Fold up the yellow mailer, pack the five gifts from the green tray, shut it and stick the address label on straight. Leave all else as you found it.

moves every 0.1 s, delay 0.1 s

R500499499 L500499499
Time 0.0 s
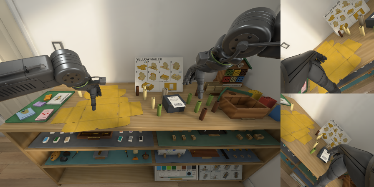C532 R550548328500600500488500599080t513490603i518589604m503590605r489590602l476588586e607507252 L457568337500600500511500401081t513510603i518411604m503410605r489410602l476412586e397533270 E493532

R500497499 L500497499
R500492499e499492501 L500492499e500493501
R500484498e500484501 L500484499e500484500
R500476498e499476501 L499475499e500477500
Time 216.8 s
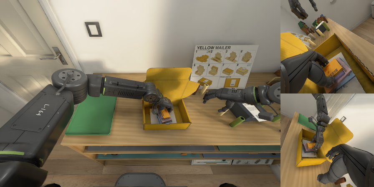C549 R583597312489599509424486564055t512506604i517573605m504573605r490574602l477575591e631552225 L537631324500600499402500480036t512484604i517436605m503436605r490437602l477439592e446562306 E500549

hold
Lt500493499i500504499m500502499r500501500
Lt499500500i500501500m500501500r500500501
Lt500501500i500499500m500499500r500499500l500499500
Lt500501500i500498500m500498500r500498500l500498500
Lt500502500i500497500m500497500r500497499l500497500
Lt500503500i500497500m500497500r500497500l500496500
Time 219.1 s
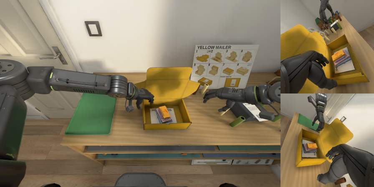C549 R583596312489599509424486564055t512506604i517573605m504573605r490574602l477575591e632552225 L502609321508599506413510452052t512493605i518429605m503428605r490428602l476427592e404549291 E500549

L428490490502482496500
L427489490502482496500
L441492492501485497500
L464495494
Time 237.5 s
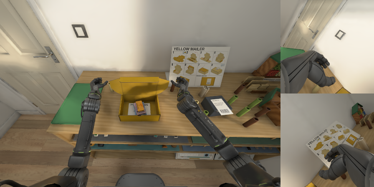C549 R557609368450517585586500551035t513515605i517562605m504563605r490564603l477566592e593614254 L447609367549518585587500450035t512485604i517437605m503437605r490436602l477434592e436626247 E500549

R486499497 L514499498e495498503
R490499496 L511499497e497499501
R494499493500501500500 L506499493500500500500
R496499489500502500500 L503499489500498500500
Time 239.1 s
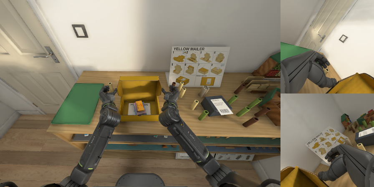C549 R540609351464521591593500537039t513511605i517563605m504563605r490564603l477565592e579623246 L463609350535520592593500464040t513490605i517437605m503437605r490436602l477434592e439628238 E500549

R491497505495479497500 L509497506494520503500t499500500
R496497502t500500501 L503498502497511502500t500499500
Rt500500501
Rt501500500 Lt500499500
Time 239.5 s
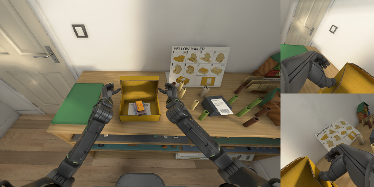C549 R536608352444529577581500559037t512513604i517563605m504563605r490564603l477565592e589618250 L468608351555529578582500443038t512488604i517437605m503437605r490436602l477434592e427624243 E500549

L500499499
R500500499t502500500 Lt501500500
R499500501499497499500t502495500i500504501m500504500r500504500l500503500 L501499500499503500500t501505500i500496500m500496500r500496500l500496500
R497498504496486497500t502488500i500510501m500510500r500509500l500509500 L504497504497514503500t501512500i500490500m500490500r500491500l500491500
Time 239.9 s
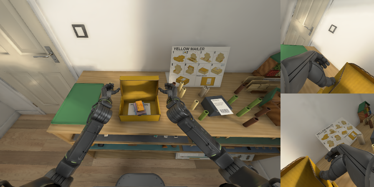C549 R536608352443529577580500560035t512515604i517563605m504563605r490564603l477566592e590617251 L468608351556529578581500442036t512485604i517437605m503437605r490436602l477434592e426624244 E500549

R495496509494474494500t502483499i500512500m500512500r500512500l500511499 L505496508495525505500t501517500i500488500m500488500r500488500l500489499e447469526
R495495512493466492500t502483499 L505495512493533508500t501517499
R496496513493463491500t502486499l500503499 L503497513493536509500t501514499
R497497512494463490500t501491499e543432535 L502497513493537510500t501509499r500499500
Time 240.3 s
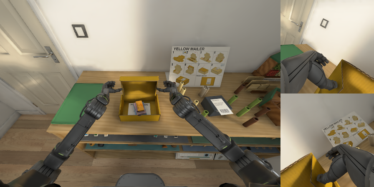C549 R533608355425538554558500581062t513500604i517575605m504575606r489575603l477577591e604603259 L471607354574538556560501420062t512500604i518425605m503425606r490424602l476423591e407611254 E500549

R497496511495464491500e533428538 L501497512495536510500t501504499
R499496509497470492500t500499500e521434535 L500496509497530508500t501500500
R499496507499476494500t500502500e511443530 L499496507498523506500t501497500
R499496505500481496500t500505501 L500496505499519504500t501495501
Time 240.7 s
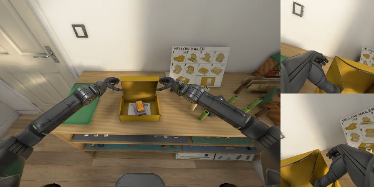C549 R531608357415549518521500598069t513494603i517575605m504576605r489576603l477577591e613581271 L473607357585549521523501403068t513505603i518424605m503424605r490424602l476423591e393589266 E500549

R499497505500482496500t500506501 L502497505499518504500t501495501e499474521
R497498507500480495500t500506501 L504498506500521505500t501494501e509489521
R493498507500475495500t501506500 L508499506500525505500t501494501e518502522
R489497504500472497500t501506500 L510498504500528504500t501495500
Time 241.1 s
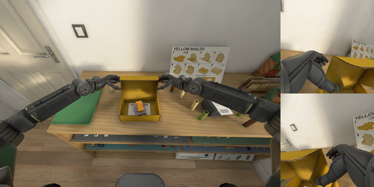C549 R530608360416554498497500600064t512499604i517575605m504576605r489576603l477577591e611573278 L473607358584554499499500400064t513501604i518424605m503424605r490424602l476423591e395583274 E500549

R492497500501479499500t501505500 L508497502501521502500t501495500
R496497499t501504500
L501498498501503500500
R499498497 Lt500497500
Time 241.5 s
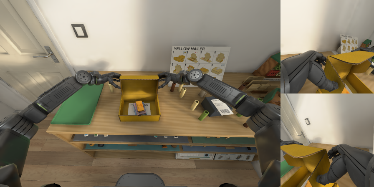C549 R528607359420556479475500597059t513503604i517575605m504576605r489576603l477577591e606577280 L475607358581556481477500403060t513497604i518424605m503424605r490424602l476423591e399585277 E500549

Rt501502501
Lt501499501
hold
Rt501500500 L502500499
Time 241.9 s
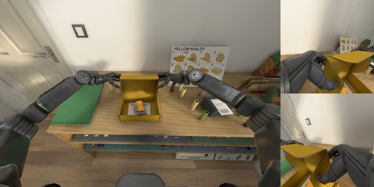C549 R528607359420556479475500597058t512504604i517575605m504576605r489576603l477577591e606577281 L475607359581556481477501403059t512496604i518424605m503424605r490424602l476423591e400585278 E500549

Lt501499500
L502499498
hold
Rt502500500 Lt501500500
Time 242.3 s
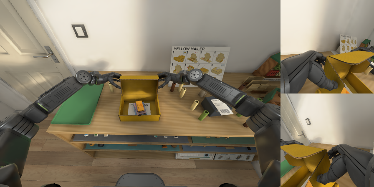C549 R528607359420556479475500597059t512504604i517575605m504576605r489576603l477577591e606577281 L476607358581556481477501403059t512496605i518424605m503424605r490424602l476423591e400585278 E500549

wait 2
R497498496501496499500t500506500i500494500m500495500r500495500l500495501 L503499497501504501500t501495500i500506500m500505500r500505500l501505501
R495498494502493498500r500491500l500495501 L505498494502507502500t500496500
R496499490504493498500m500495500r500496500l500495500 L505499490504506502500t500496500i500506500m500505500r500505500l500506500
R498502486507497499500t501505500i500496500m500495500r500496500l499499499 L502501486507503501500t501496500i500505500m500505500r500505500l500504500
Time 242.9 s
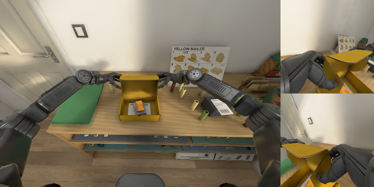C549 R527607358422558476469498595051t511507604i517570605m504571605r490570603l478570593e606577281 L477607357578558477471502404051t511493604i517430605m503429606r490429602l477428592e400585278 E500549

R501505480510499500500t501501500i500499500m500499500r500498500l499500499 L500505480510501500500t501496500
R501507475514500501500t502512499i500494499m500497499l499500498 L500508475514500500500t501496500i500501500m500503500r500503500
R501511472517500501500t503529495i500485498m500493498r500495500l499498498 L500512472517500500500t501499500m500501500r500502500l500501500
R501516472520500500500t504542487i500478496m500489498 L500516471520500500500t502484499i500509500m500504499r500505500l500505500
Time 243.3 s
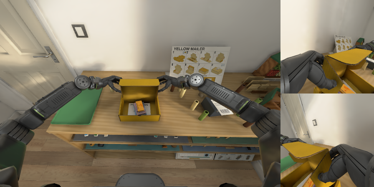C549 R527609351422561485468483593038t512516604i517567605m504566605r490567603l477567593e611580274 L477609350578561487470517406048t512492604i518431605m503433606r490433602l477431592e396588271 E500549

R501520473521500500500t503529491i500482497m500493499 L500520473521500500500t503468493i500517498m500509498
R499524474522499500500t502513496i499485497m500492499r500496500l500497500 L500523475522500500500t504461488i499522496m500511497
R499527477523499501500t500495503i499489498m500495500r500491500l500491500 L501527477523501501500t503478493i499514497m500506498
R498529481523500501500t499492504i499493500m500497501r500490500l500490500 L502529480523501501500t502494499i499514497m500509499r500505500l500505500
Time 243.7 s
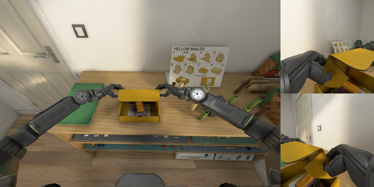C549 R527616343422563501468458585009t514534600i517556604m504557603r490561603l477563592e613590264 L477616342578562503470542414012t513466600i518441604m503441603r490437602l477436592e394596260 E500549

R498530486521500500500t498492503i500497500m500500501 L501529486521500501500t500504503i500509499m500506501r500510500l500510500
R498527490518500500500t499494502i500500501m500502501 L500527491518500500500t499506503i500505500m500504501
R499518495512500500500i500502501 L500519495512500500500t499506502i500500501m500501501
R499510497t501498500 Lt499504500i500498500r500501500
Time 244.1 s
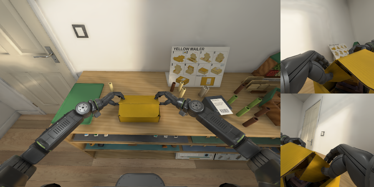C549 R528624339422561514468441574019t512524604i517554605m504557605r490555603l477556592e608602255 L477624339578561516470559425015t512474603i518447604m503445604r490445603l477445592e399606251 E500549

Rt501499500i500502500m500501500 Lt500503500i500497500m500499500
Rt501499500i500502500m500501500 L501502500t501502500i500497500
Rt501499500 Lt502502501r500501499
Li500498501m500499501
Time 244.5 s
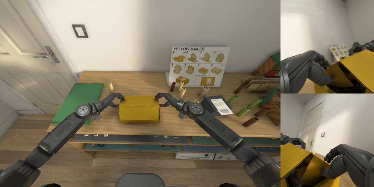C549 R528626339422560517468439573024t511521604i517557605m504558605r490555603l477555592e605606252 L477625338578560518470562427023t511479604i518444604m503444604r490445602l477445592e402610248 E500549

Rt502499500i500501500m500501500
Lt502500500r499500500
Lt502500500
Re495506498
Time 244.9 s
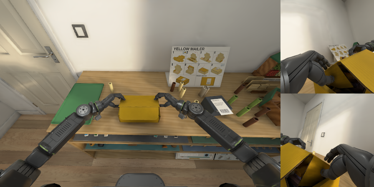C549 R528626339422560517468439573025t511520604i517557605m504559605r490555603l477555592e605606252 L477626338578560518470561427026t511481604i518442605m503443605r489444602l477445592e402610248 E500549

Re489512494 Lt502500500r501500500
Rt502499500e484517492 L500500499
R503499499t501497501i500503501m500502501r500501500l500502501e484516491 L496498499t501503501i500497501m500497501r500497501l499497500
R510496499t501489502i500512502m500511502r500508501l499511501e491510491 L489496499t501513502i500486502m500485502r500488501l499488500
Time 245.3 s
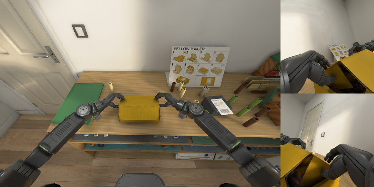C549 R528626339422560516468439572026t511520604i517558605m504559605r490555603l477555592e603609250 L477626338578560518470561427026t511482604i518442605m503443606r490443602l477445592e402610248 E500549

R519493499t501480501i500521501m500520501r500521501l498520499e501501492 L480492499t501524500i500477501m500477501r500475501l498474497
R527489499t501479500i500522499m500519500r500526499l500522497e509495494 L473489499t501525498i500476499m500475500r500477500l499475496
R525478499498502497500m500514499l500517496e523480499 L470485507500500502500t501518497i500482497m500481498r500482499l500482495
R515462500495506492500r500511498l501509497e541455510 L472480522501502506500m500488498r500488498l502492497
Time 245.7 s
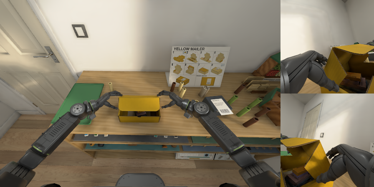C549 R536622339423561516468440573071t512497605i517581606m504580606r489580603l476580590e604609246 L468622339578561518469561427080t512508604i518415606m503415607r489417603l475418589e398607246 E500549

R503450500492509487500m500503499e551431523 L478479533501503511500t500503499m500495498l502496498
R494451498491510486500e543429528 L492486532502505516500l501497499
R489456497491510487500e522452525 L504495525502506519500l500498499
R485461497491510487500e502480523 L512500519502506521500
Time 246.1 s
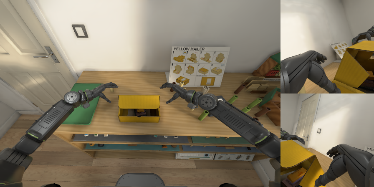C549 R536608339434573517467452581075t512495605i517583605m504583605r489584602l476583589e617591252 L463618348569570515458557430081t512511603i518411604m503410605r489410602l477414587e396601255 E500549

R472468498489512484500 L518503519503507525500
R455475500487515480500 L523505522503509530500
R442481501486517478500e439514572 L526507525503511533500
R437484501486517478500e432490581 L526508526503510534500
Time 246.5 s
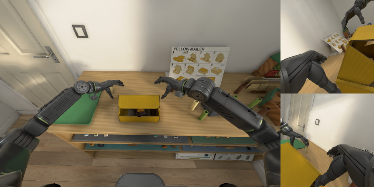C549 R525598338453587513472471591075t512495605i517583605m504583605r489584602l476583588e613589265 L469620356545588512435542437081t512511603i518411604m503410605r489410602l476412586e399594269 E500549

R437487498486515479500e442447582 L521506521503508528500
R443489496488513480500e452408574 L513501511503505517500
R451491497489512481500e451389559
R463492499492511484500e451402538 L502498498501500502500e502498502
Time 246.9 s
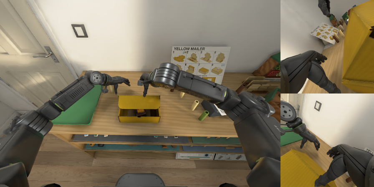C549 R502595337481598503486494599075t512495605i517583605m504583605r489584602l476583588e587565297 L475623362518598512419521445081t512511603i518411604m503410605r490410602l476412586e408588282 E500549

R479493500495508490500e465438519 Le500497502
R492496500
hold
hold
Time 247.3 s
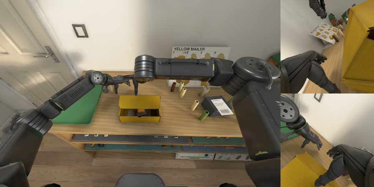C549 R497593338490599499493500600075t512495605i517583605m504583605r489584602l476583588e580550302 L476623362517598512420521445081t512511603i518411604m503410605r490410602l476412586e408587283 E500549

L501499499
hold
hold
R500499498
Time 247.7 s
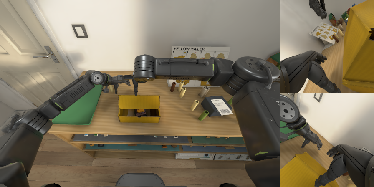C549 R497593338490599499493500600075t512495605i517583605m504583605r489584602l476583588e579550302 L476623362517598512419521445081t512511603i518411604m503410605r490410602l476412586e408587283 E500549

R501499498
hold
hold
hold
R505515488500493500500t500501500i500499500m500498500r500498500l500499501e511494496 L500516492500501500500
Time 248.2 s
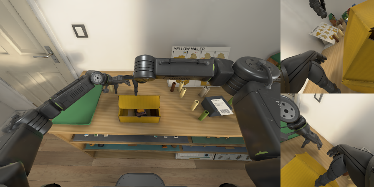C549 R497593337490599499493500600075t512495605i517583605m504583605r489584602l476583588e579550302 L476623362517598512419521445081t512511603i518411604m503410605r490410602l476412586e408587283 E500549

R509529480500487500500t500504500i500495500m500495500r500495500l500496502e519490493 L500532486
R510534481500488500500m500495500r500495500e517497494 L500543483
R506528489t500504500i500496500m500495500r500495500e507504498 L500540486
R503522495t500503500i500497500l500498501 L500530488
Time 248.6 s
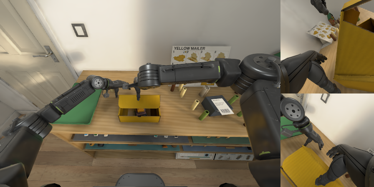C549 R499602332490599498481500598067t513499605i517579605m504579605r489579602l476580590e584548301 L475633359518598512419521445081t512511603i518411604m503410605r490410602l476412586e407591279 E500549

R501518498t500503500 L500518490
R500513499t501517500i500491500m500495500 L500508492
R500508499t500501500i501500500m500499500
Rt501512500i500494500m500497500
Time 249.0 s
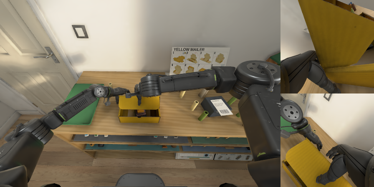C549 R500609332490599498480500598059t512503605i517575605m504576605r490577602l476578591e583552301 L475641356518598512419521445081t512511603i518411604m503410605r490410602l476412586e407594277 E500549

Rt500494499i500504500m500502500 L501499498
Rt500494499
Rt500492499
hold
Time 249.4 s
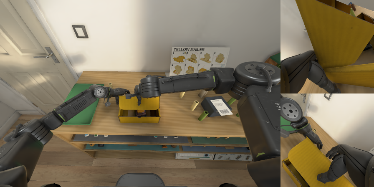C549 R499610332490599498481500598060t513503604i518575606m504575605r490577602l476578591e583552301 L475641355518598512419521445081t512511603i517410604m503410605r490410602l476412586e407594277 E500549

hold
hold
Rt499500500
R502500499t499501500 Li501501500
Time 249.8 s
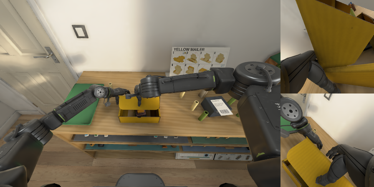C549 R499610332490599498481500598063t513500604i518576606m504576605r490577602l476578591e583552301 L475641355518598512419521445081t512511603i517410604m503410605r490410602l476412586e407594277 E500549

hold
Rt500502500
hold
Rt500503501
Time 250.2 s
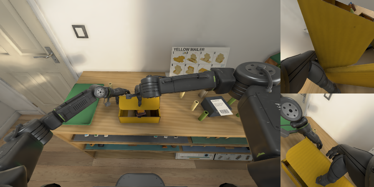C549 R500610332490599498481500598063t513500604i518576606m504576605r490577602l476578591e584553301 L475641355518598512419521445081t512511603i517413605m503410605r490410602l476412586e407594277 E500549

Rt499503501 Li502498499
R500501499t500508500i500495499m500495500r500494500l500495501
R500504497t500512500i500490500r500489500l500490501
R500509496503500501500t500499500i500494500m500495500r500495500l500493501 Li501497499
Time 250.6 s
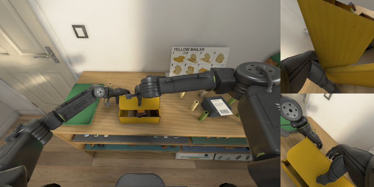C549 R500611332490599498481500598055t513505604i518572605m504572605r490572602l477573592e583553301 L475641355518598512419521445081t512511603i518413605m503410605r490410602l476412586e407594277 E500549

R501513494507500502500i500499500m500495500r500495500l500495500
R502516492515500503500i500502500m500495500r500497500 Li501497499
R502518491523500504500t500508500i500497500m500499500r500496500l500497500
R502519490530500506500t499511500i500495500r500497500
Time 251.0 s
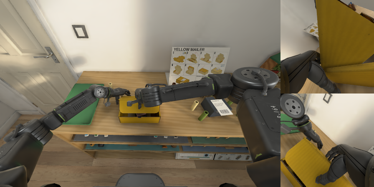C549 R500616330487598513481484597055t514501605i518571605m504567605r490566602l477567592e585559300 L475641355518598512419521445081t512511603i519410604m503410605r490410602l476412586e407594277 E500549

R502520490534500507500t499510500e500538494
R501520490530500507500t500508500i500495500m500498500r500497500l500498500e498540492
R500520491520499505500t500507500i500495500m500496500r500496500l500496500e500540489 Li499500500
R500519492508500502500t500507500i500495500m500496500r500496500e502533489
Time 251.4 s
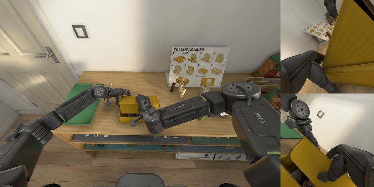C549 R500622328480587546483451586044t513509605i517565605m504567605r490563602l477565592e585572297 L475641355518598512419521445081t512511603i519410604m503410605r490410602l476412586e407594278 E500549

R500517493499500500500t501507500i500495500m500496500r500496500l500496500e502521492 Li499501500
R500515494493500499500t501508499i500495499r500499500
R500513495490500498500i500495499m500497500r500499500l500497500
R500510497491500498500t500508499i500495499m500497499r500499500l500497500
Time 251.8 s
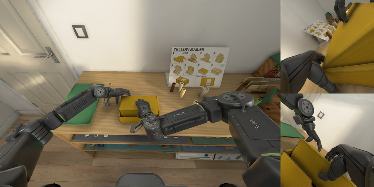C549 R500627326481589542483455588038t514512605i517562605m504564605r490561602l477561592e585578295 L475641355518598512419521445081t512511603i518411604m503410605r490410602l476412586e407594278 E500549

hold
Ri500497500
Rm500497500
Rt499506499i500498500
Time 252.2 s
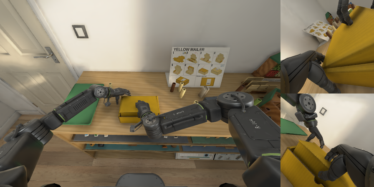C549 R500629326482591538482459590038t514512604i518561605m504564605r490561602l477559592e585578296 L475641355518598512419521445081t512511603i518411604m503410605r490410602l476412586e407594278 E500549

Rt499504500i500499500
R502501498499500500500t500502500m500499500
R504502497497500499500t500501500i500499500m500500499
R505504494495500499500t500500499i500501500m500501500r500501500l500501500
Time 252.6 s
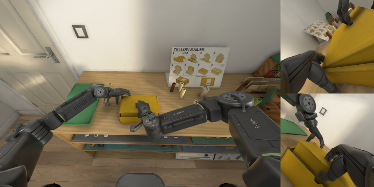C549 R500629325482591537482460590040t514511605i518562605m504565605r490561602l477559592e585578295 L475641355518598512419521445081t512511603i518411604m503410605r490410602l476412586e407594278 E500549

R505506492494500499500t499499500i500502500m500501500r500502500l500502500
R503507490494500499500t499498500i500503500m500503500r500503500l500503500
R502508489493500499500t500497500i500503500m500503500r500503500l500504500
R501509489492500498500t500493500i500511500m500508500r500510500l500513500
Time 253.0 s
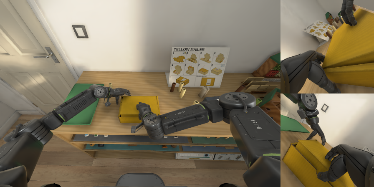C549 R501631323483594531482466592044t514509604i518564605m504568605r490564602l477561592e586578295 L475641355518598512419521445081t512511603i518411604m503410605r490410602l476412586e407594277 E500549

R501509489491500498500t499493500i500511500m500509500r500512500l500516499e498497502
R500509491492500498500t499495500m500508500r500513499
R500508495493500499500m500505500r500505499
R500507498495500499500
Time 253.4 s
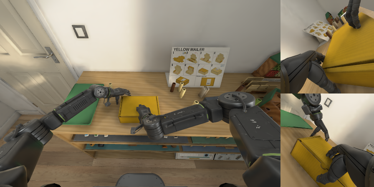C549 R501635319485597521481477595062t513503604i518576605m503580605r489578602l477577591e585577295 L475641355518598512419521445081t512511603i518411604m503410605r490410602l476412586e407594277 E500549

Rr500498500
Rm500499500
Rm500498501
Rm500497501
Rm500496501
Rm500495501
hold
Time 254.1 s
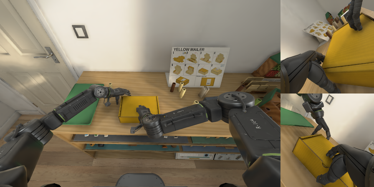C549 R501636319486597519481479596062t513503604i518576605m503580605r489576602l477577591e585577295 L475641355518598512419521445081t512511603i518411604m503410605r490410602l476412586e407594277 E500549

Rm500494500e504510494
R500501499m500494500e508527484
Rm500493500e511543473
Re509551466
Rm500494500e505552462
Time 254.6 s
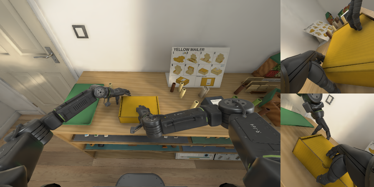C549 R501636319486597519481479596062t513503604i518576605m503578605r489576602l477577591e587585291 L475641355518598512419521445081t512511603i518411604m503410605r490410602l476412586e407594277 E500549

Rm500494500e500550459
Re495549457
Re489547454
Re483545453
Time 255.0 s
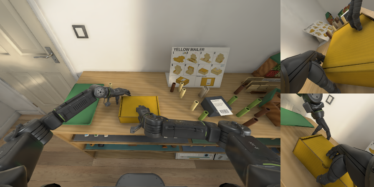C549 R501635319485597518481479596060t513503604i518576605m503576605r489576602l477577591e587607273 L475641355518598512419521445081t512511603i518411604m503410605r490410602l476412586e407594277 E500549

R501502498500500500500m501495501e478542451 L500499499
Re471539449
Rt500503500i500497500m501494500r500497500l500497501e467534451 L500498500
R501498499t500509500i500492500m500491500r500491500l500492501e474522467 L500495504
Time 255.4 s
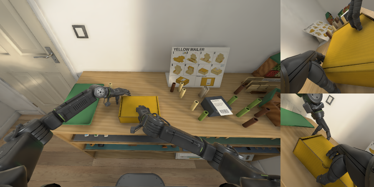C549 R501635319485597518480479596060t513503604i518576605m503575605r489576602l477577591e581617261 L475641355518598512419521445081t512511603i518411604m503410605r490410602l476412586e407594278 E500549

R502491499t500513500i500488500m500488500r500487500l500488501e485510486 L500488507
R504474500502501500500t500512500i500488500m500488500r500488500l500489500e474511483 L496475505
R508458502504501500500t500507500i500493500m500496500r500495500l500495499e427521451 L492462501
R523457502508503500500t501512498i500494499m500497499r500495500l500496500e419520436 L487452494
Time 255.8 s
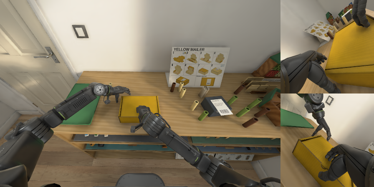C549 R502632319485597519480478596038t513514604i518565605m504565606r489564602l477566592e573623252 L475637357518598512419521445081t512511603i518411604m503410605r490410602l476412586e407593279 E500549

R546469504514507499500t500501500i500497500m500496500l500498500e462511443 L483446488500499500500
R564481506521510498500t500501500i500499500m500498500l500497500e528501463 L481447479501496499500
R573487510525510498500t501513497i500491499m500495499e561496469 L483457466502491498500
R576490511527509499500t500499500i500499500m500498500e562491465 L485471452503486497500
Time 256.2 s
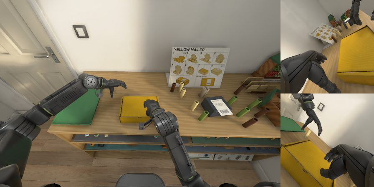C549 R515619322487593534486465592028t513519604i518560605m504560605r489560602l477562592e560629233 L470620355518598513420522444081t512511603i518411604m503410605r490410602l476412586e400585277 E500549

R574491510527509499500t500507498i500496499m500497499e549488459 L484482441504483495500
R572490508527509499500t499493502i500504501m500500501e537486457 L483489435505481494500
R571491507526509499500e525486459 L484492433505481494500
R573494503523507499500 L489494444504484495500
